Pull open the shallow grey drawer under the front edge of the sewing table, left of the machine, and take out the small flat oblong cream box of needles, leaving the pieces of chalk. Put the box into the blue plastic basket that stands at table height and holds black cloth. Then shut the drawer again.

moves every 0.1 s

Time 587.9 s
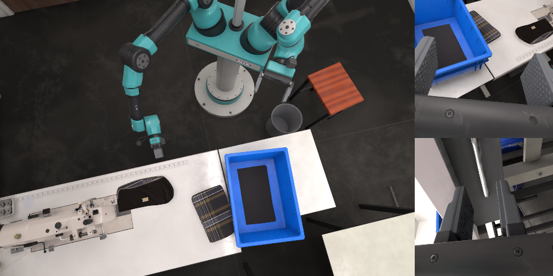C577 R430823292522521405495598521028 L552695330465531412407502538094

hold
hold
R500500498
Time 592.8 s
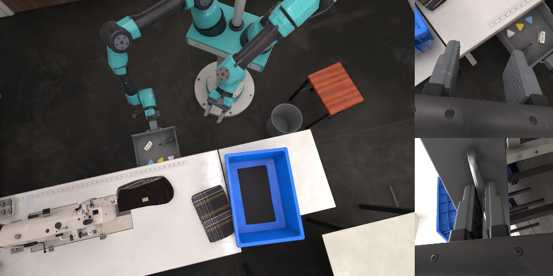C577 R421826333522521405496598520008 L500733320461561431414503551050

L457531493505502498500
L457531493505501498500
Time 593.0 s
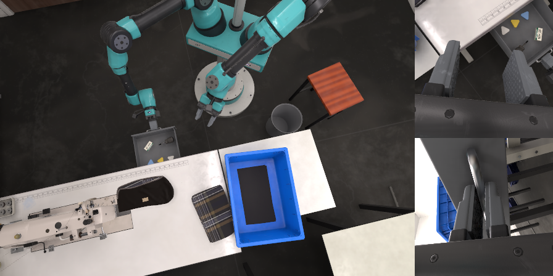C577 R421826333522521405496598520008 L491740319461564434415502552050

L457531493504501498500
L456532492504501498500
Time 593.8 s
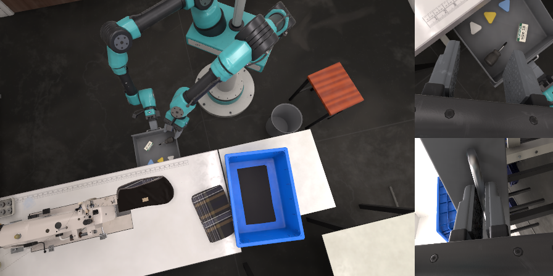C577 R421826333522521405496598520008 L453767312465576444415500553050

L457532493507501496500
L457532493507501496500
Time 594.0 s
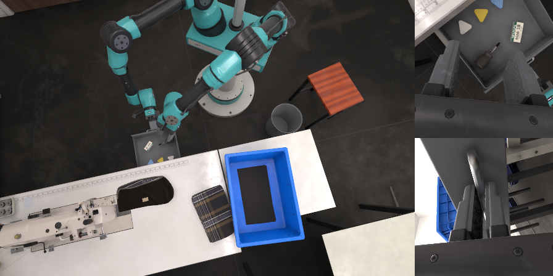C577 R421826333522521405496598520008 L443775310468580449416501554050

L458531493507500496500
L458532493508500496500
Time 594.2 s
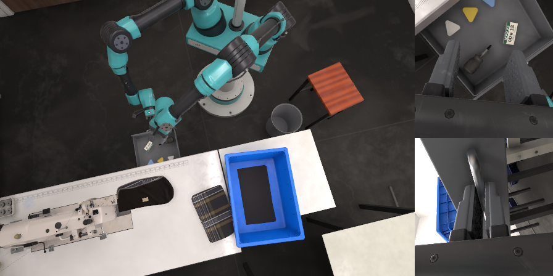C577 R421826333522521405496598520008 L434781309471583453415500553050

L457532493508500496500
L459534493507501496500
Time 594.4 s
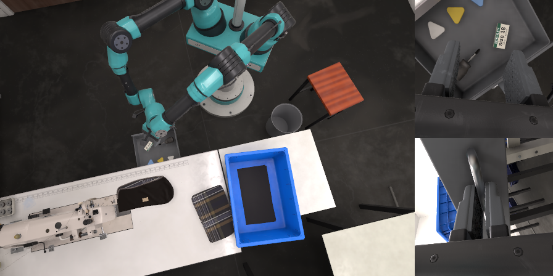C577 R421826333522521405496598520008 L425788307474587458415500553050

L463536494505501497500
L468542495504500498500
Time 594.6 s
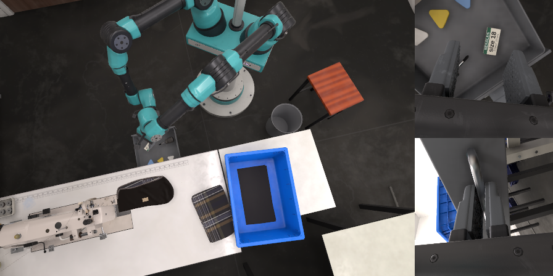C577 R421826333522521405496598520008 L417797306476589462416500554050

L473545496503500498500
L481541496502500499500
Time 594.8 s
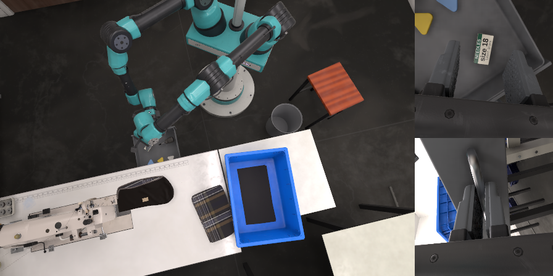C577 R421826333522521405496598520008 L412807305477591464416500554050

L489534497
L495520498
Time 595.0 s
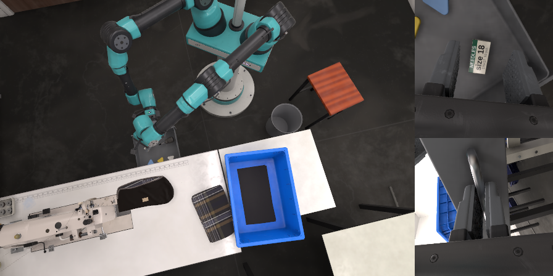C577 R421826333522521405496598520008 L410813304477591465416500554050

L498509499
hold
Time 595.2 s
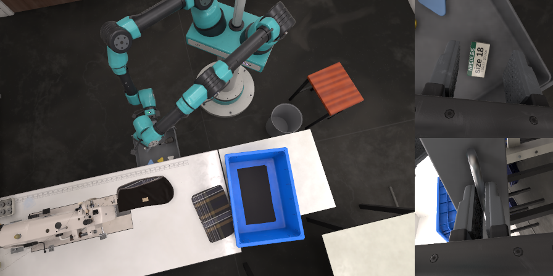C577 R421826333522521405496598520008 L409814304477591464416500554050

hold
hold
L499512499
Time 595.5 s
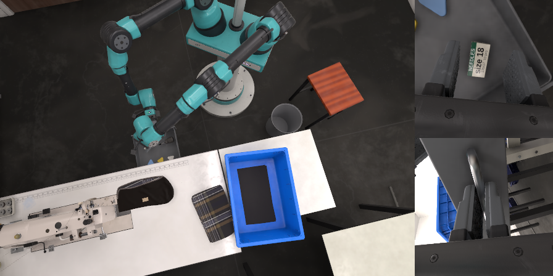C577 R421826333522521405496598520008 L409814304477591464416500554050

L498523498
L499529498
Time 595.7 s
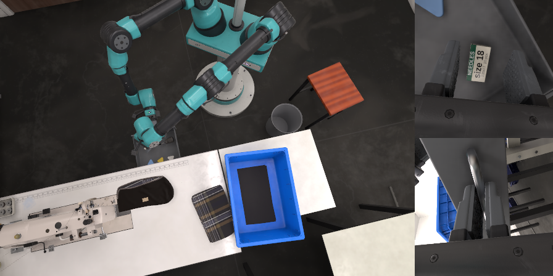C577 R421826333522521405496598520008 L409819304477591464416500554050

L499526497
L499523498
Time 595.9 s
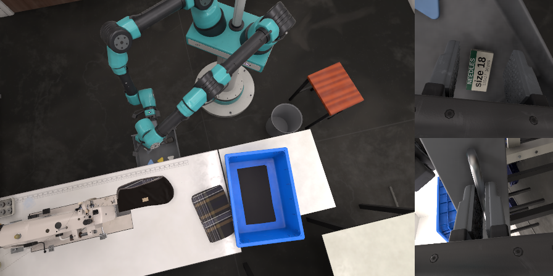C577 R421826333522521405496598520008 L409825303477591464416500554050

L499517500
L499508500
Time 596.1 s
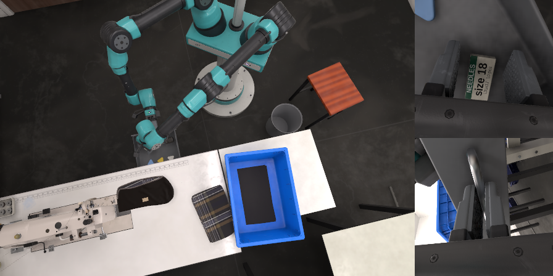C577 R421826333522521405496598520008 L409829303477591464416500554050

hold
L500501500
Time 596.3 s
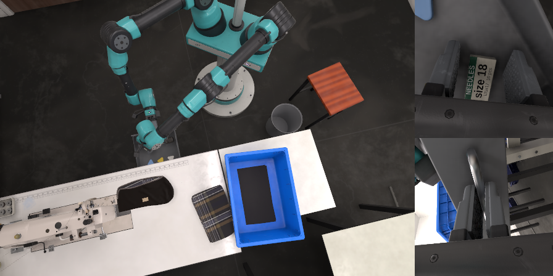C577 R421826333522521405496598520008 L409829303477591464416500554050

hold
hold
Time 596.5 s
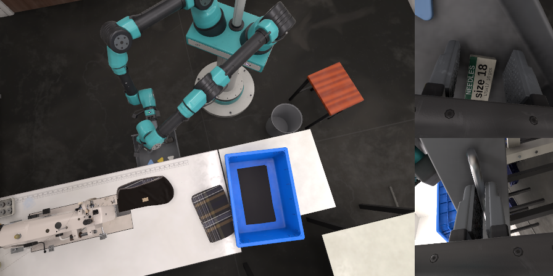C577 R421826333522521405496598520008 L409829303477591464416500554050

L500501500500500500460
L500501500500500500460
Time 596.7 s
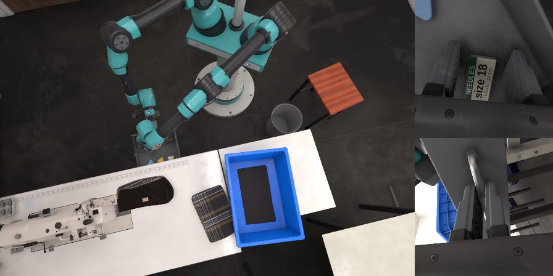C577 R421826333522521405496598520008 L409829303477591464416500554047

L500501500500500500460
L500501500500500500462
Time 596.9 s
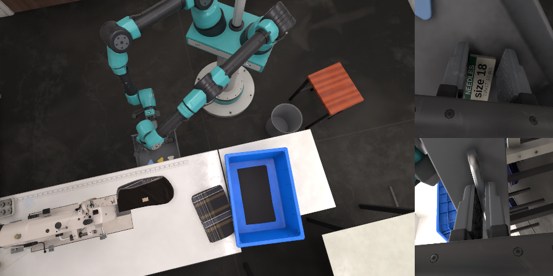C577 R421826333522521405496598520008 L409829303477591464416500554029

hold
hold
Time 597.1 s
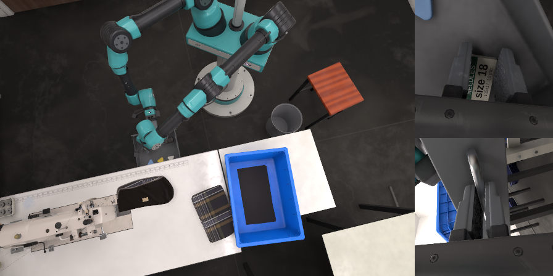C577 R421826333522521405496598520008 L409829303477591464416500554027

hold
hold
L500487499
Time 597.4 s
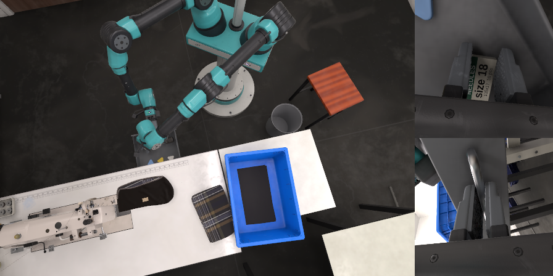C577 R421826333522521405496598520008 L409829303477591464416500554027

L500471499499500501500
L499455499498500502500
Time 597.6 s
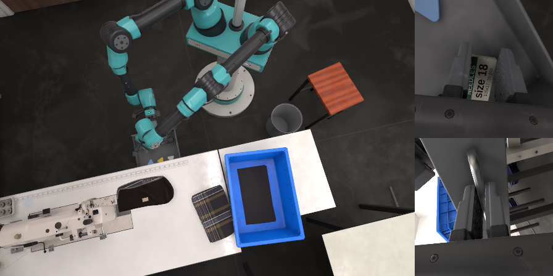C577 R421826333522521405496598520008 L409821303476590463416500554027

L501449499498500502500
L507445496498501504500
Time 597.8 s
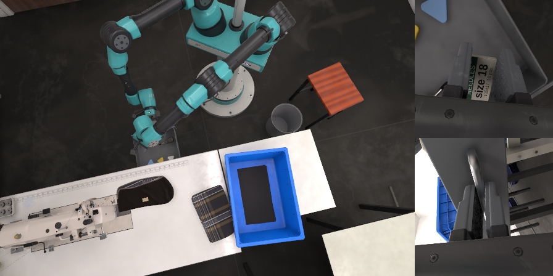C577 R421826333522521405496598520008 L409810303474589461416499554027

L514446494498501506500
L524452491499500505500
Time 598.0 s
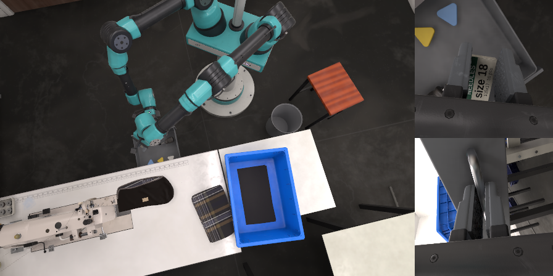C577 R421826333522521405496598520008 L413798301470587460416496554027

L532458489500499504500
L540464486500498504500
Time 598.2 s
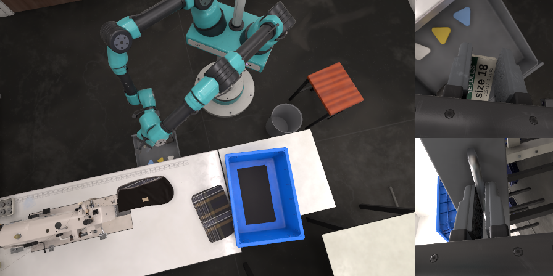C577 R421826333522521405496598520008 L421789299468586460416493554027

L544469484501497503500
L545473484501496503500
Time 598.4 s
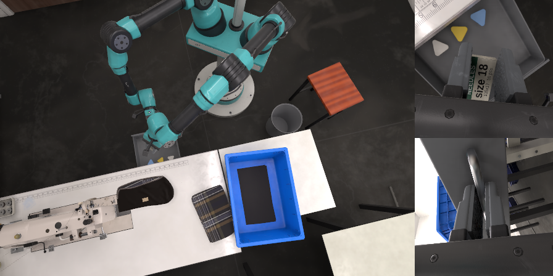C577 R421826333522521405496598520008 L431783296467585459415491551027

L547473483501495503500
L547476484500495502500
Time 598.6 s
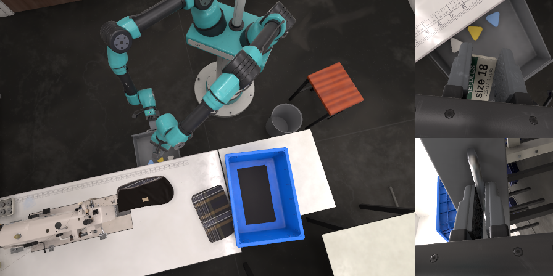C577 R421826333522521405496598520008 L441777292466584458413489548027

L548477483500495502500
L548479483501494502500
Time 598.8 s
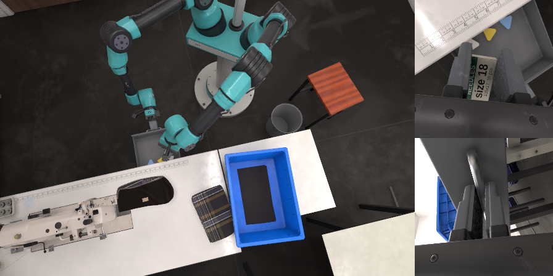C577 R421826333522521405496598520008 L451773289466584457411487545027

L548480483501493502500
L550482483500493501500
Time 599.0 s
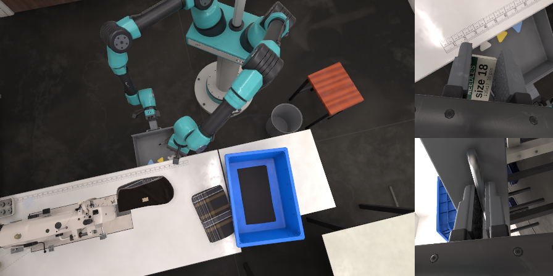C577 R421826333522521405496598520008 L462768285467583455409486540027

L550484483500493500500
L552484481500492500500
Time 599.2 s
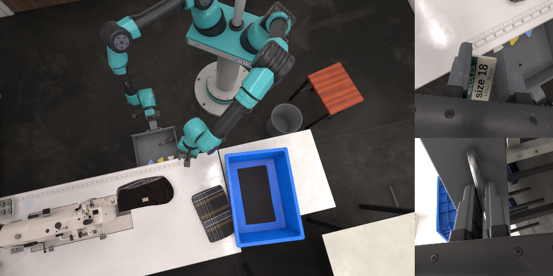C577 R421826333522521405496598520008 L473765282470583453407486535027

L551485482501492500500
L552487482501491500500
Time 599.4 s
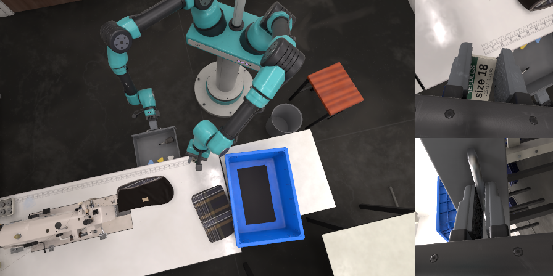C577 R421826333522521405496598520008 L485762278472583452405485529027

L553489482501491499500
L552491483501491499500
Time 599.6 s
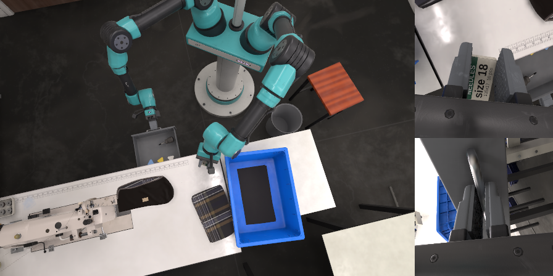C577 R421826333522521405496598520008 L496759274476584451404486522027

L553493483501490498500
L553495483502490497500
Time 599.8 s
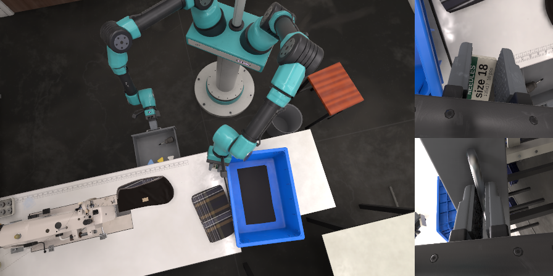C577 R421826333522521405496598520008 L508758271481585450402487515027

L554496482502489497500
L554498482502489497500
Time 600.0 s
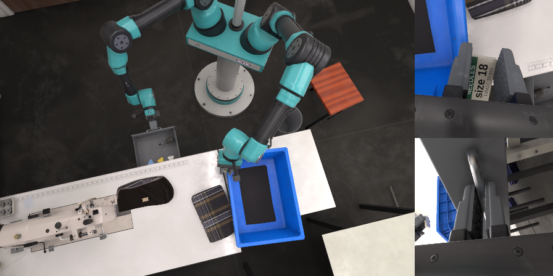C577 R421826333522521405496598520008 L520757267487586450401489506027

L554500483503489497500
L553501483503489496500
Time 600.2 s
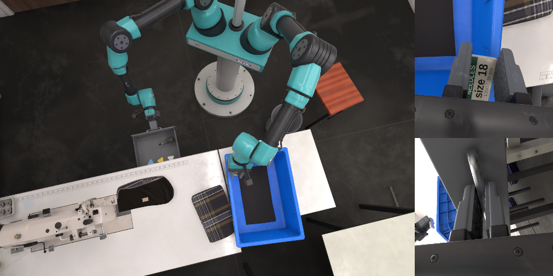C577 R421826333522521405496598520008 L531757263493587452400491498027

L555502482503488496500
L553503484504488496500
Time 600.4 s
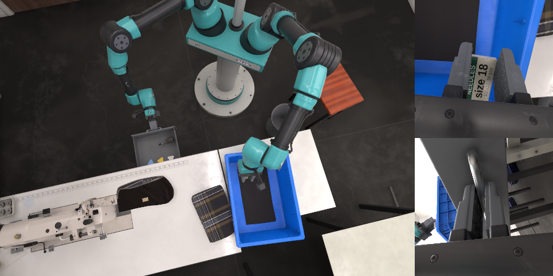C577 R421826333522521405496598520008 L543758260500588453401494489027

L552503484504488495500
L542503487504490496500
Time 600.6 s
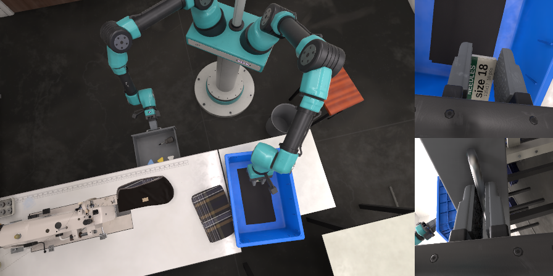C577 R421826333522521405496598520008 L554759256506590456402498480027

L530503491503493497500
L516501496502496498500
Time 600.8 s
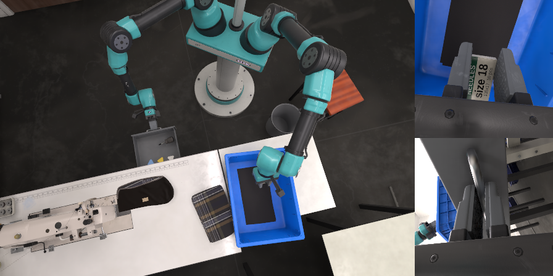C577 R421826333522521405496598520008 L560759255510591459403500476027

hold
hold
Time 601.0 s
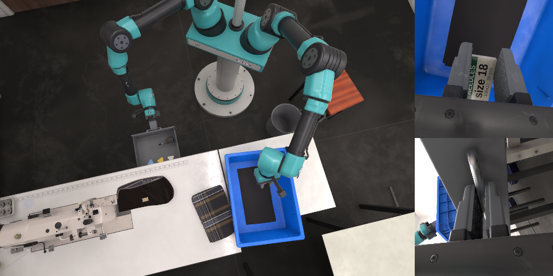C577 R421826333522521405496598520008 L560759255511591459403500475027

hold
L500511497
